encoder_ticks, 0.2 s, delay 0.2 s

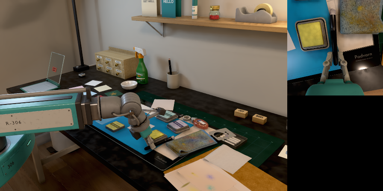R joints -9 7 7 10 -71 154, 595 119 25, 30 21 -93, 56 -83 -1, 12. Torso joints 457. Camera 632 -720 570, -6 92 -38, 100 4 -5
1945,7,7,2159,1242,3795,12,457

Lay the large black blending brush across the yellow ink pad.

1945,7,7,2159,1242,3795,0,474
